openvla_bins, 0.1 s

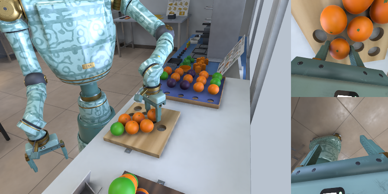R -396 273 779, 6 85 53, -87 31 -39, 110. L 33 78 795, 6 84 53, -63 -38 68, 53. Base. Camera 1385, -6 -85 -53

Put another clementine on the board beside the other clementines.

128 128 128 128 128 128 255 127 130 128 128 128 128 118 128 128 128
